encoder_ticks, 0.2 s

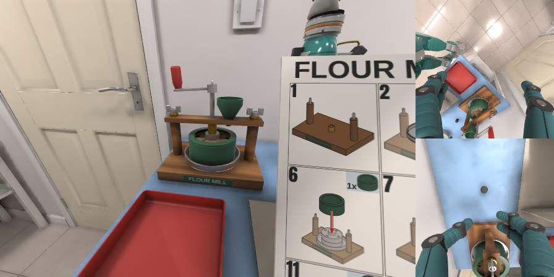R joints 121 77 -119 101 -68 68 59, 463 -325 988, -1 -2 -100, -92 39 0, 42, tips 0 -30 145, 12 28 147, -12 29 147. L joints 124 72 -91 103 -61 92 78, 426 201 1145, 0 -1 -100, 92 38 0, 126, tips 0 75 145, 12 -74 147, -12 -74 147. Torso joints 477. Base. Head -14 24. Camera 197 -23 1065, 88 -23 -41, -25 -97 0
3423,2921,689,3193,1278,2825,2719,42,0,-30,145,12,28,147,-12,29,147,3463,2864,1017,3220,1356,3090,2935,126,0,75,145,12,-74,147,-12,-74,147,477,0,0,2048,1885,2322

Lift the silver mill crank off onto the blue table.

3451,2859,724,3149,1323,2874,2744,42,0,-30,146,12,29,147,-12,29,147,3459,2863,1016,3219,1356,3088,2933,126,0,75,145,12,-74,147,-12,-74,147,479,0,0,2048,1885,2322
